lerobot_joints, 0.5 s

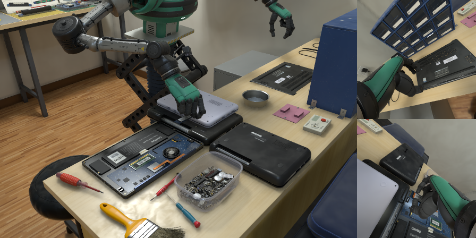R joints -32 59 30 121 48 -56 27, 414 -434 87, 1 1 -100, 99 -17 1, 9, tips 18 30 107, 18 62 108, 7 45 62, -10 42 56, -22 41 51. L joints 34 92 -39 137 50 -56 58, 425 287 161, 3 0 -100, -100 1 -3, 40, tips 15 -20 124, 23 -74 125, 6 -74 125, -10 -40 66, -21 -39 60. Torso joints 241. Base. Camera 871 -1137 584, -50 70 -51, 82 57 -2
{"right_j1.pos": -32.2, "right_j2.pos": 59.2, "right_j3.pos": 30.4, "right_j4.pos": 121.1, "right_j5.pos": 47.6, "right_j6.pos": -56.5, "right_j7.pos": 27.3, "right_grip.pos": 9, "right_thumb_x.pos": 18.0, "right_thumb_y.pos": 30.0, "right_thumb_z.pos": 106.8, "right_index_x.pos": 18.3, "right_index_y.pos": 62.5, "right_index_z.pos": 107.9, "right_middle_x.pos": 6.5, "right_middle_y.pos": 44.9, "right_middle_z.pos": 62.4, "right_ring_x.pos": -10.0, "right_ring_y.pos": 41.9, "right_ring_z.pos": 56.3, "right_little_x.pos": -21.8, "right_little_y.pos": 41.4, "right_little_z.pos": 51.3, "left_j1.pos": 33.8, "left_j2.pos": 92.4, "left_j3.pos": -38.5, "left_j4.pos": 136.6, "left_j5.pos": 50.0, "left_j6.pos": -55.8, "left_j7.pos": 58.1, "left_grip.pos": 41, "left_thumb_x.pos": 15.3, "left_thumb_y.pos": -19.6, "left_thumb_z.pos": 124.3, "left_index_x.pos": 23.4, "left_index_y.pos": -74.1, "left_index_z.pos": 125.1, "left_middle_x.pos": 6.3, "left_middle_y.pos": -74.5, "left_middle_z.pos": 125.1, "left_ring_x.pos": -10.0, "left_ring_y.pos": -39.8, "left_ring_z.pos": 65.9, "left_little_x.pos": -21.5, "left_little_y.pos": -39.2, "left_little_z.pos": 60.0, "t1.pos": 240.7, "forward.pos": 0.0, "left.pos": 0.0, "turn_left.pos": 0.0}

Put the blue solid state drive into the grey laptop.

{"right_j1.pos": -37.8, "right_j2.pos": 51.4, "right_j3.pos": 34.2, "right_j4.pos": 113.2, "right_j5.pos": 52.0, "right_j6.pos": -48.5, "right_j7.pos": 12.0, "right_grip.pos": 0, "right_thumb_x.pos": 17.9, "right_thumb_y.pos": 34.2, "right_thumb_z.pos": 104.4, "right_index_x.pos": 19.2, "right_index_y.pos": 56.2, "right_index_z.pos": 105.2, "right_middle_x.pos": 6.5, "right_middle_y.pos": 44.9, "right_middle_z.pos": 62.4, "right_ring_x.pos": -10.5, "right_ring_y.pos": 41.4, "right_ring_z.pos": 56.8, "right_little_x.pos": -21.2, "right_little_y.pos": 40.6, "right_little_z.pos": 52.0, "left_j1.pos": 33.8, "left_j2.pos": 92.3, "left_j3.pos": -38.5, "left_j4.pos": 136.6, "left_j5.pos": 50.0, "left_j6.pos": -55.9, "left_j7.pos": 58.1, "left_grip.pos": 42, "left_thumb_x.pos": 15.4, "left_thumb_y.pos": -18.7, "left_thumb_z.pos": 124.3, "left_index_x.pos": 23.4, "left_index_y.pos": -73.9, "left_index_z.pos": 125.6, "left_middle_x.pos": 6.3, "left_middle_y.pos": -74.6, "left_middle_z.pos": 125.1, "left_ring_x.pos": -10.2, "left_ring_y.pos": -39.7, "left_ring_z.pos": 65.7, "left_little_x.pos": -21.3, "left_little_y.pos": -39.2, "left_little_z.pos": 60.1, "t1.pos": 240.7, "forward.pos": 0.0, "left.pos": 0.0, "turn_left.pos": 0.0}
